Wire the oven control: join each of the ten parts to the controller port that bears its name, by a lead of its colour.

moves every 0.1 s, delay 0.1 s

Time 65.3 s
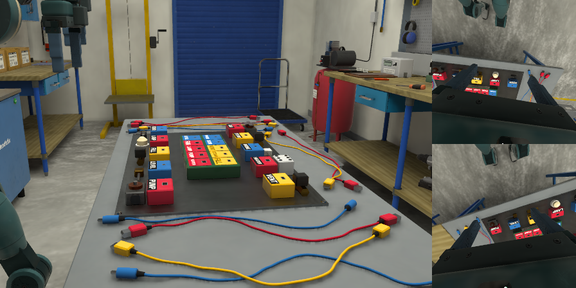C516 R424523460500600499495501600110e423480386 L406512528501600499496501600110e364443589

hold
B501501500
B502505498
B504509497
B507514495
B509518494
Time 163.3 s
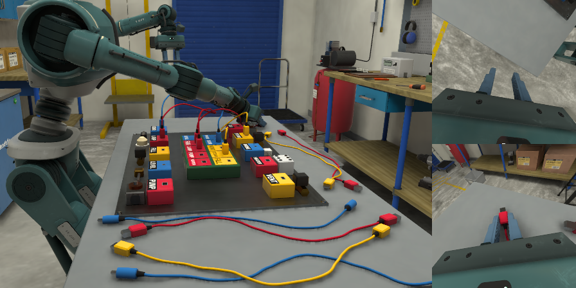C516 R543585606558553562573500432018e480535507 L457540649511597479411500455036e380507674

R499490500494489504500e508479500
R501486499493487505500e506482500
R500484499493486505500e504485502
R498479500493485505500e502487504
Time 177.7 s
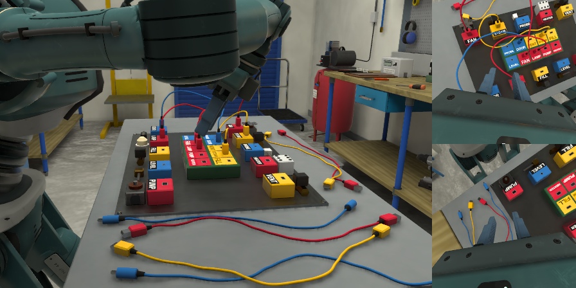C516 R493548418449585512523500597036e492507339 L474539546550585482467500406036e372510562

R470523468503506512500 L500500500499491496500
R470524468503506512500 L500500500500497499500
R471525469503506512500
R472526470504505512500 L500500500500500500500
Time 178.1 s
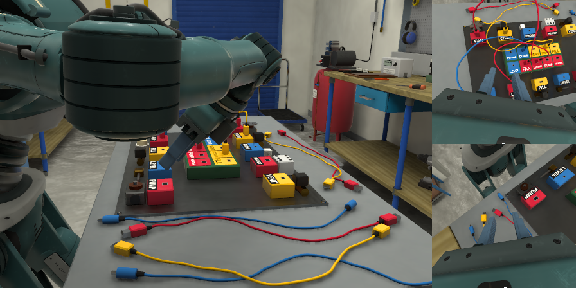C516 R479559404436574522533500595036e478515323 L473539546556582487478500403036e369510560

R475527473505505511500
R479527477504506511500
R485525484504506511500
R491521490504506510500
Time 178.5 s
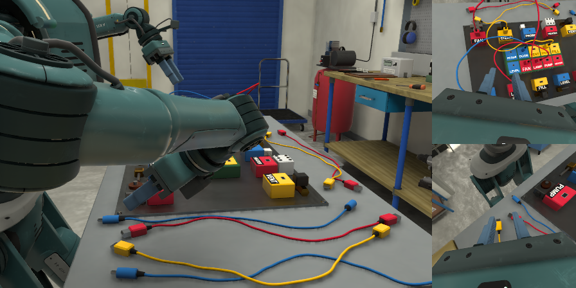C516 R468571393427560533541500591036e467519315 L473539546556582487478500403036e369510560

R496512495503503506500
R499504499
R500500500500500500500
hold
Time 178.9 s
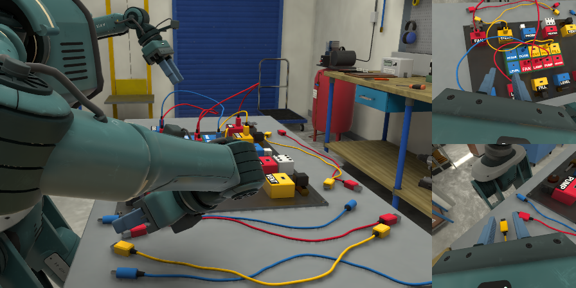C516 R466575391424553538545500590036e465520314 L473539546556582487478500403036e369510560

hold
hold
hold
R499511498500500500493
R498522495e503502502
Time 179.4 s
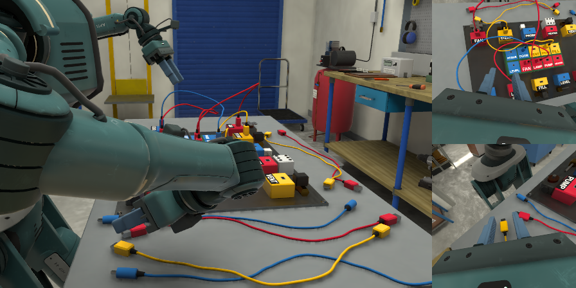C516 R466575391424553538545500589035e465521314 L473539546556582487478500403036e369510560

R498523495e502505502
R499518498e502505502
R499512500
R500506500
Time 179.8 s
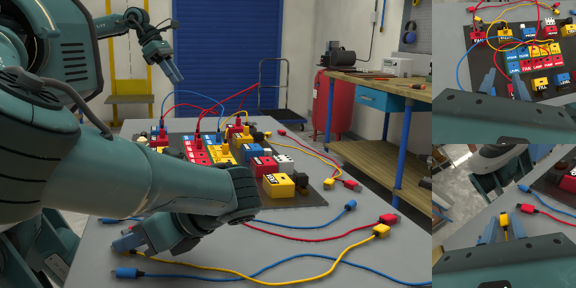C516 R466585389424553538545500589029e466522315 L473539546556582487478500403036e369510560

hold
hold
R501500500500500500471
hold
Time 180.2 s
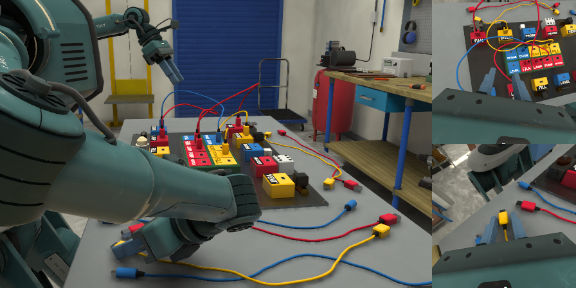C516 R466585389424553538545500589029e466523316 L473539546556582487478500403036e369510560

R500500500
hold
hold
hold
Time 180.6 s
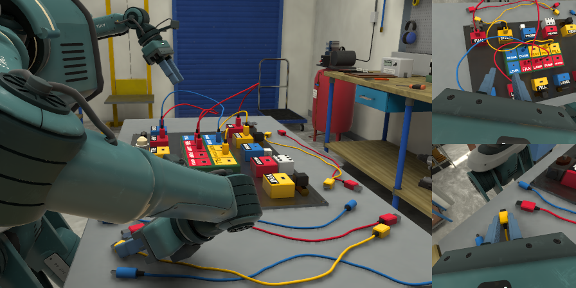C516 R466586389424553538545500589018e466523316 L473539546556582487478500403036e369510560

hold
R500486501497497494500
R501470503494494488500
R504460509493494485500
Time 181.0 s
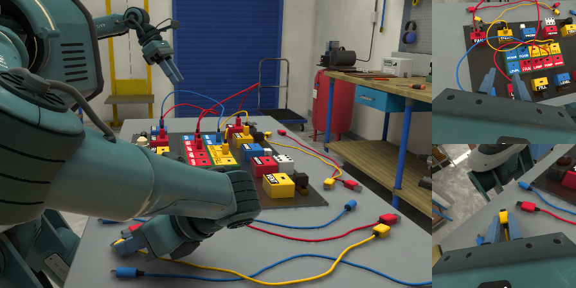C516 R466581389427559534542500591018e466519314 L474539546556582487478500403036e369510560

R507456515494494486500
R510456521495494486500
R513458527495494486500
R515463533495494486500e537481527
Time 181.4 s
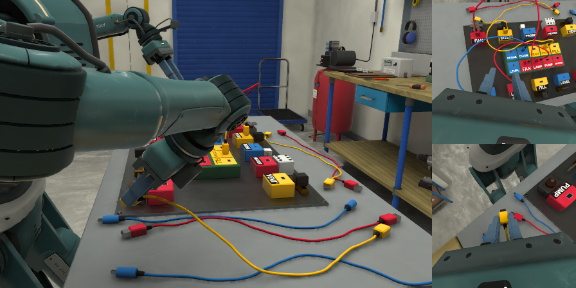C516 R470562397440577521534500594018e473513319 L473539546556582487478500403036e369510560

R517468537496494486500
R519472540496494485500
R520476542497494485500
R521480544497494485500
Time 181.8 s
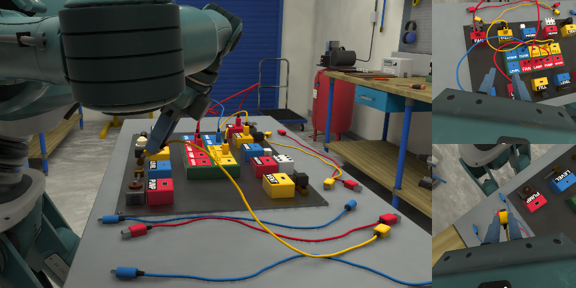C516 R478548414458590510524500597018e491504337 L473539546556582487478500403036e369510560

R522483545497494485500
R523487546498494484500
R523490546499494484500e514478551
R523494546499494484500e509478551
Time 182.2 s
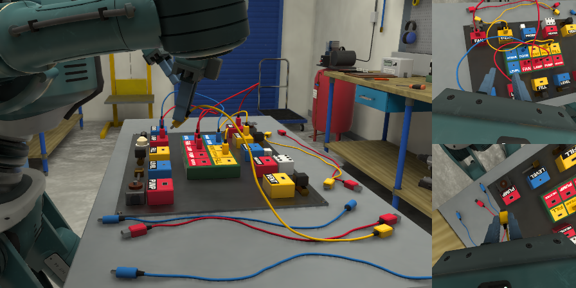C516 R488541434479598503515500599018e500495361 L473539546556582487478500403036e370510560

R523497547499494484500
R524500548499494484500
R524505547499494484500
R523511546500493484500
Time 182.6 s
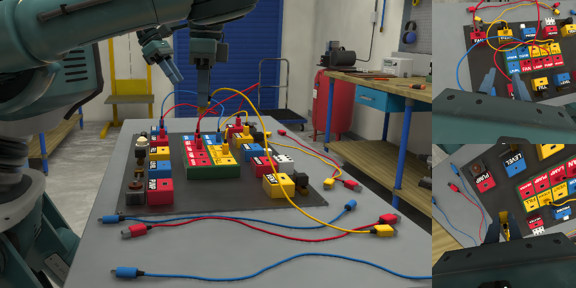C516 R498540455503600499506501600018e501489383 L473539546556582487478500403036e370510560

R522518544501493484500
R520528538501494484500
R516538530501494484500
R510542518502493484500
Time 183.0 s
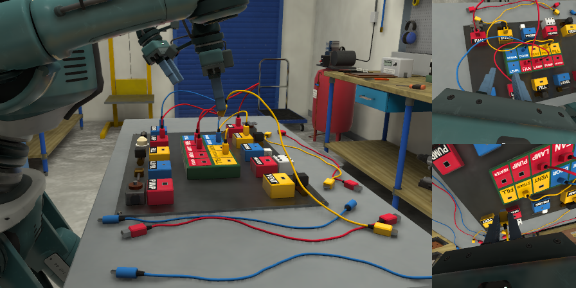C516 R507550473527596500496501600018e500491400 L473539546556582487478500403036e370510560

R506540508502493484500
R503533502502494484500
R501524500502495486500
R499513499502496492500
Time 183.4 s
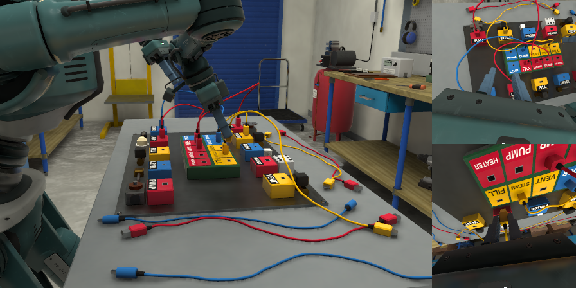C516 R510565476549587507486500599018e499495404 L473539546556582487478500403036e370510560

R499505499
R500501499500500500500
hold
hold
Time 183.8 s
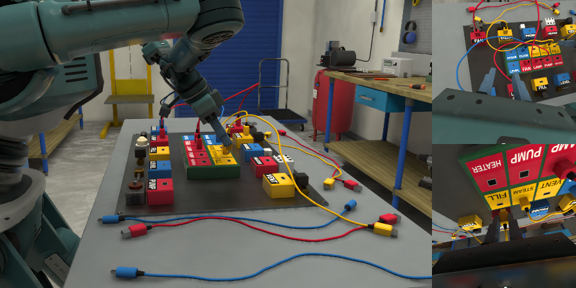C516 R509567476553584509484500599018e499496404 L473539546556582487478500403036e369510560

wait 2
R501505498499500499500
R502510496498500498500
R502511497
R501509499
